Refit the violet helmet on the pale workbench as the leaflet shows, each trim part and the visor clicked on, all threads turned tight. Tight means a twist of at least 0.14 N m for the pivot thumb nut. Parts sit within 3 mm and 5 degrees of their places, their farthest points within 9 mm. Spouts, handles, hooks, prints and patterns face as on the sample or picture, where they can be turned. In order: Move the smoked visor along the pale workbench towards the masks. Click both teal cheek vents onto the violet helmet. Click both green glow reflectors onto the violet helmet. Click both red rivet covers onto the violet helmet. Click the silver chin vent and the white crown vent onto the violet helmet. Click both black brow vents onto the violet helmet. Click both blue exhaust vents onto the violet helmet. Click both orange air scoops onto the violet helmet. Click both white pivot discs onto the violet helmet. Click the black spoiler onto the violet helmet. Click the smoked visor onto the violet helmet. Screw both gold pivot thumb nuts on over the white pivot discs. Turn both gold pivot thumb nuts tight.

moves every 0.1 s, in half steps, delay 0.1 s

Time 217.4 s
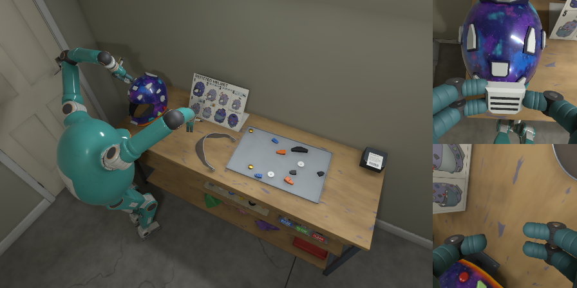C551 R441817548489586549492549413037t500473630i512526631m488526631e437719463 L352751579519591536587501451032t500525629i512476630m488476630e274714589

hold
L499514509
L502532518
L504548526
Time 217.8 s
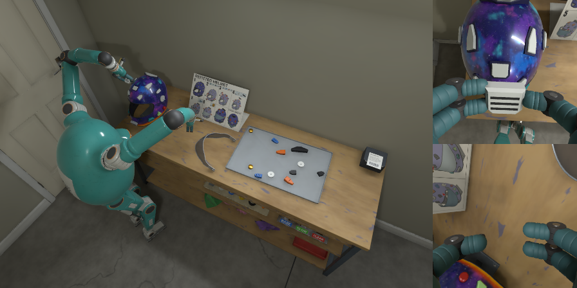C551 R441817548489586549492549413037t500473630i512526631m488526631e437719463 L352753580519591536587501451032t500525629i512476630m488476630e273715589

L507554527
R500500500 L507548521
L505536515
L504518507
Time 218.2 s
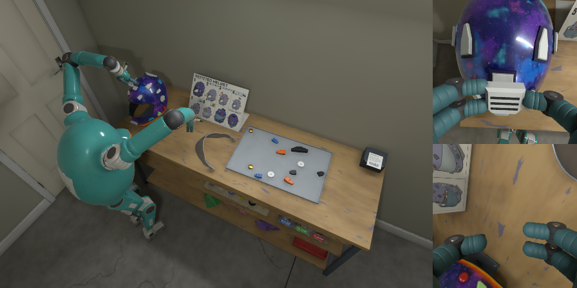C551 R441817548489586549492549413037t500473630i512526631m488526631e437719463 L353764586519592535587501451032t500525629i512476630m488476630e272720591

L501506502
hold
hold
L501510502499500498500
L499520504497502499500
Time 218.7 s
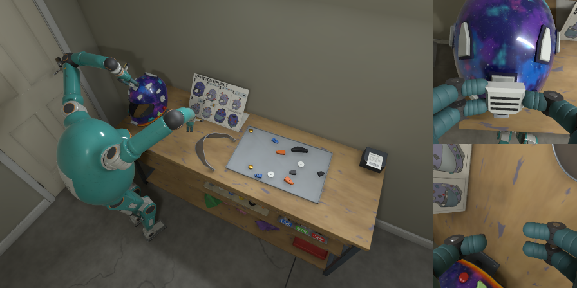C551 R441817548489586549492549413037t500473630i512526631m488526631e437719463 L353765586519591536587501451032t500525629i512476630m488476630e272721592

L498526507496502499500
L498526507
L502522506
L504516505499500498500
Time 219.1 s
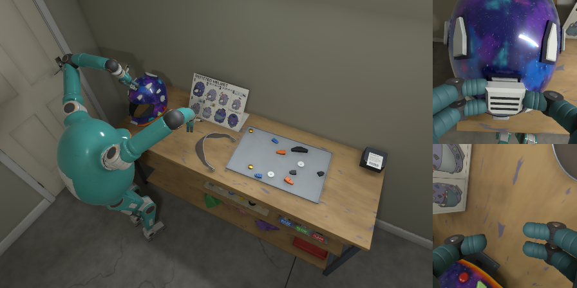C551 R441817548489586549492549413037t500473630i512526631m488526631e437719463 L353770587520592533587499450032t500525629i512476630m488476630e270723592

L504512505
L501510504
L501508502
L501506502
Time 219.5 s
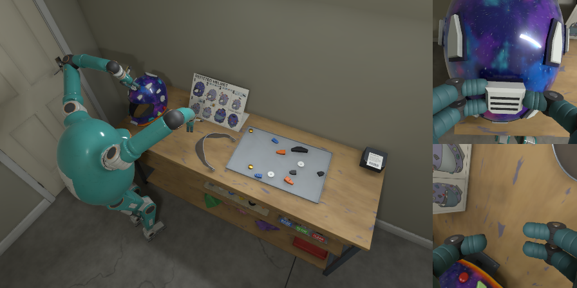C551 R441817548489586549492549413037t500473630i512526631m488526631e437719463 L354773588521592533587498450032t500525629i512476630m488476630e270724593

L501504502
L501504502
hold
hold
L501508504t500481490i500516493m500516493
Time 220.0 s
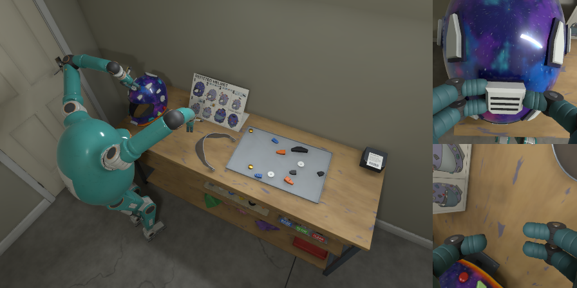C551 R441817548489586549492549413037t500473630i512526631m488526631e437719463 L354774589521592533587498450032t500525629i512476630m488476630e270725593

L504512505t500479489i500518492m500518492
L504516507t500478488i500519492m500519491
L505520509m500519492
L503524510
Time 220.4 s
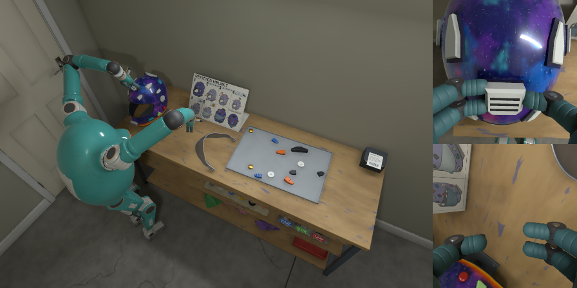C551 R440817548489586549492549413037t500473630i512526631m488526631e437719463 L354774589522592533587497450031t500525628i512476629m488476629e270725593

L504526511499500503500e503502501
L506528511
L506528511
hold
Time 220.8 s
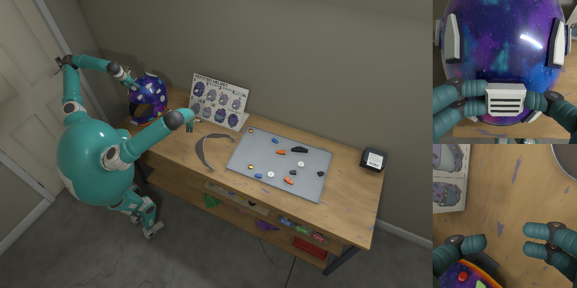C551 R440818548488586549492549413037t500473630i512526631m488526631e437720464 L354775589522592534587497450031t500525628i512476628m488476628e270724593

hold
L502520508
L502512506
L501506502
L500500500
L500498500
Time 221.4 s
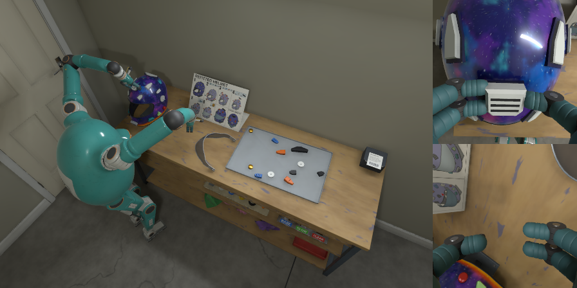C551 R441818548488586549492549413037t500473630i512526631m488526631e437720463 L354774589522592533587498450031t500525628i512476628m488476628e270724593

L500498500
L499498498
L499496498
hold
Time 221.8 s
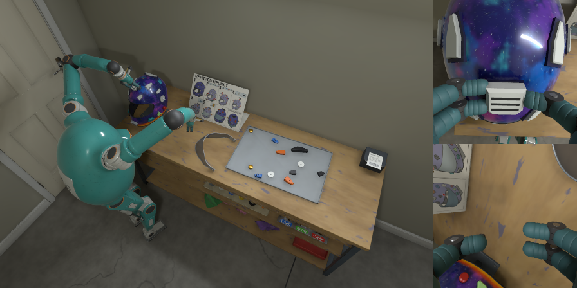C551 R441817548489586549492549413037t500473630i512526631m488526631e437719463 L354774589521592533587498450031t500525629i512477629m488477629e270724593

hold
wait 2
L500502500
L498504501
hold
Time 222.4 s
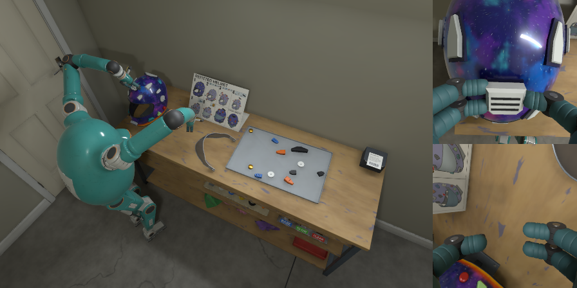C551 R441817548489586549492549413037t500473630i512526631m488526631e437719463 L354773588521592533587498450031t500525629i512476629m488476629e270724593

hold
L500502500
hold
L500504500
L501512504
L504518507
L505522509
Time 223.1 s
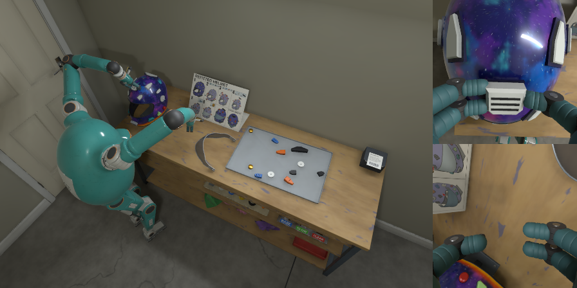C551 R441817548489586549492549413037t500473630i512526631m488526631e437719463 L354774589521592533587498450031t500525628i512476629m488476629e270724593

L506528511
L506532513
L506534513
L506536513
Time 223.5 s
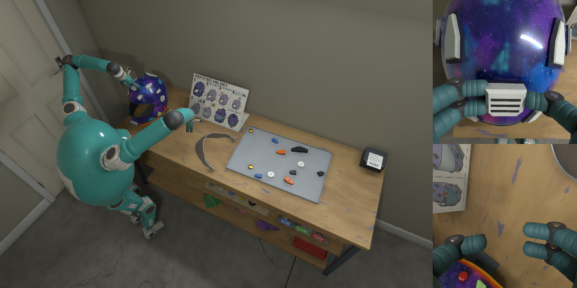C551 R440817548489586549492549413037t500473630i512526631m488526631e437719463 L354775589522592534587497450031t500525628i512477628m488477628e270725593

L507536515
hold
L504534513
L504526511
L502518506
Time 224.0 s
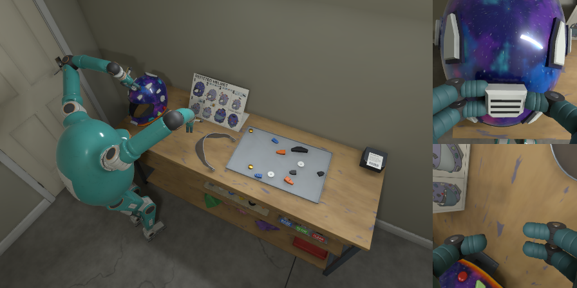C551 R440818548489586549492549413037t500473630i512526631m488526631e437720464 L354775589523591534587497450031t500525627i512477627m488477627e270725593

L501508504
L498502501
L498500501
L500500500
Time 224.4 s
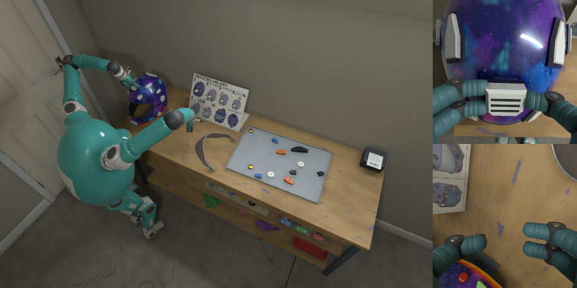C551 R441818548489586549492549413037t500473630i512526631m488526631e437719463 L354774589522592533587498450031t500525628i512477628m488477628e270725593

L500498500
hold
L500500500
hold
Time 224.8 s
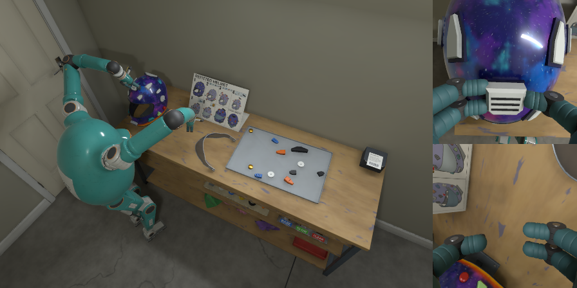C551 R441817548489586549492549413037t500473630i512526631m488526631e437719463 L354774589521592533587498450031t500525629i512477629m488477629e270725593

hold
L501512504
L504520507
L505526509
